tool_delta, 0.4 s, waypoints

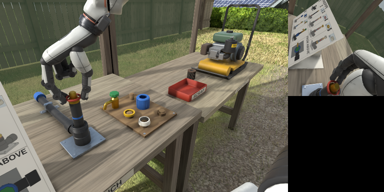R -211 241 451, 0 100 1, -99 1 -16, 36, tips 21 35 177, 34 92 179, 9 94 178, -14 58 91, -30 56 82. Base. Camera 427, 0 48 88, 100 0 0

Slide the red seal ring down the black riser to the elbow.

R501500505500501471485t500506499i499496499m500499500r500500500l500500499 B500500500
